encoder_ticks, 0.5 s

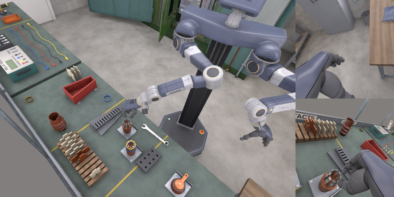R joints -42 87 113 98 -96 -26 28, 504 -354 153, 15 -4 -99, 27 -96 8, 4, tips 15 33 124, 16 61 125, 6 43 73, -10 41 64, -22 40 58. L joints 53 94 -93 109 76 -114 158, 410 309 249, 11 -5 -99, 23 -97 7, 96, tips 15 12 123, 21 -106 124, 4 -106 125, -13 -107 122, -28 -104 102. Torso joints 684. Base. Camera 1002 -67 1051, -59 -21 -78, -40 91 6
1573,3043,3333,3158,961,1753,2361,4,15,33,124,16,61,125,6,43,73,-10,41,64,-22,40,58,2654,3122,986,3287,2913,749,3841,96,15,12,123,21,-106,124,4,-106,125,-13,-107,122,-28,-104,102,684,0,0,2048

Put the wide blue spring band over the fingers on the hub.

1551,2906,3346,3267,1540,1753,2141,4,15,33,124,15,60,125,6,44,74,-10,40,66,-21,39,60,2654,3122,986,3288,2913,749,3842,96,15,12,123,21,-106,124,4,-106,125,-13,-107,122,-28,-104,102,684,0,0,2048
